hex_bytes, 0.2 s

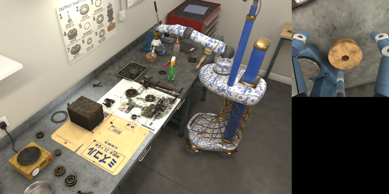R 104 1165 1970, -1 100 -1, -100 -1 -7, 133, tips 0 -75 147, 64 37 147, -64 37 147. Base. Camera 1248, 1 66 75, 100 -1 0

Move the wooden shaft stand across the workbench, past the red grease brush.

80080080080B804806105800800800800800800800800800800800800
